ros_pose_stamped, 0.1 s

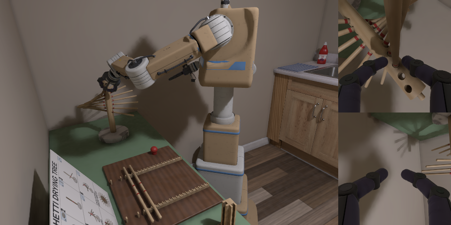R 359 -256 284, 89 11 -44, -7 99 11, 19, tips 0 -18 146, 0 17 147. L 619 112 321, 69 -42 -59, 72 32 62, 20, tips 0 19 146, 0 -18 147. Base. Camera -71 1108 654, 29 -87 -39, -95 -30 -5
right_pose: {position: {x: 0.3586, y: -0.2564, z: 0.2845}, orientation: {x: -0.001, y: 0.849, z: 0.067, w: 0.524}}
right_gripper: {position: 0.0188}
right_thumb: {thumb_x: 0.0000, thumb_y: -0.0180, thumb_z: 0.1463}
right_index: {index_x: 0.0000, index_y: 0.0174, index_z: 0.1468}
left_pose: {position: {x: 0.6190, y: 0.1116, z: 0.3206}, orientation: {x: 0.578, y: 0.678, z: 0.071, w: 0.448}}
left_gripper: {position: 0.0196}
left_thumb: {thumb_x: 0.0000, thumb_y: 0.0185, thumb_z: 0.1461}
left_index: {index_x: 0.0000, index_y: -0.0177, index_z: 0.1467}
base: {forward: 0.0000, left: 0.0000, turn_left: 0.000}

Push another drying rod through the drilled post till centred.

right_pose: {position: {x: 0.3586, y: -0.2563, z: 0.2845}, orientation: {x: -0.001, y: 0.849, z: 0.067, w: 0.524}}
right_gripper: {position: 0.0191}
right_index: {index_x: 0.0000, index_y: 0.0182, index_z: 0.1469}
left_pose: {position: {x: 0.6047, y: 0.1097, z: 0.3379}, orientation: {x: 0.578, y: 0.678, z: 0.071, w: 0.448}}
left_gripper: {position: 0.0187}
left_thumb: {thumb_x: 0.0000, thumb_y: 0.0185, thumb_z: 0.1462}
left_index: {index_x: 0.0000, index_y: -0.0181, index_z: 0.1463}
